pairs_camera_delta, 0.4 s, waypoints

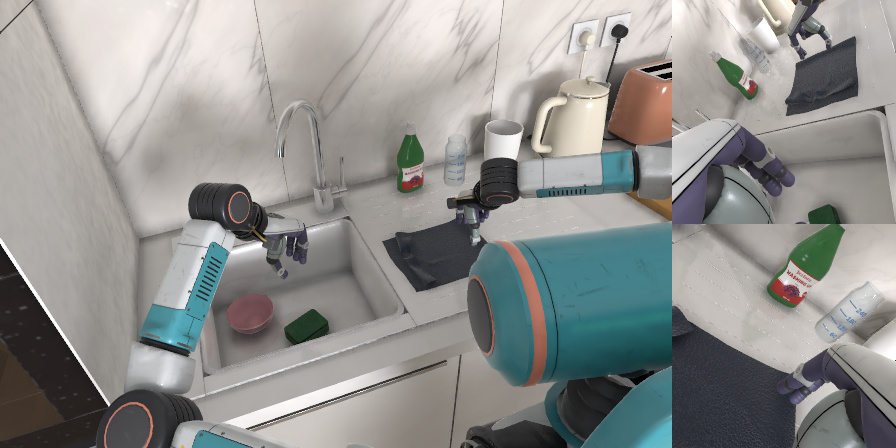R 302 12 1087, 9 80 60, -7 -59 80, 70, tips 15 5 122, 24 90 123, 6 90 123, -9 32 79, -18 32 70. L -82 75 886, 9 80 60, -59 53 -61, 33, tips 15 -24 122, 21 -71 123, 5 -71 122, -13 -72 119, -27 -74 108. Camera 1653, -9 -79 -60

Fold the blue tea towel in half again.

R: position x=+9 y=+11 z=+12 rotation rx=-1.1 ry=-3.8 rz=-2.2 grip=+5 thumb thumb_x=+0 thumb_y=-3 thumb_z=+0 index index_x=+0 index_y=+2 index_z=-1 middle middle_x=+0 middle_y=+3 middle_z=+0 ring ring_x=+1 ring_y=-1 ring_z=-1 little little_x=+1 little_y=+0 little_z=+0 | L: position x=+0 y=+0 z=+0 grip=-1 thumb thumb_x=+0 thumb_y=-1 thumb_z=-1 index index_x=+0 index_y=-1 index_z=-1 little little_x=+0 little_y=+0 little_z=+0
